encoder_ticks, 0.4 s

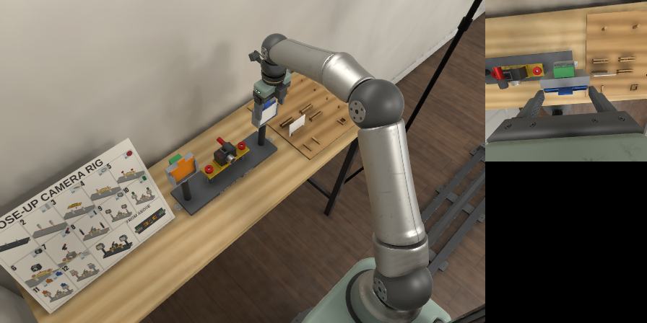R joints 24 38 11 75 -7 67 -13, 621 -184 215, 1 0 -100, 1 -100 0, 88. Torso joints 576. Base. Camera 88 425 1060, 42 -39 -82, -67 -74 1
2326,2481,2173,2906,1966,2809,1896,88,576,0,0,2048

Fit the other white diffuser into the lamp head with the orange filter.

2340,2468,2172,2841,1971,2890,1872,88,576,0,0,2048
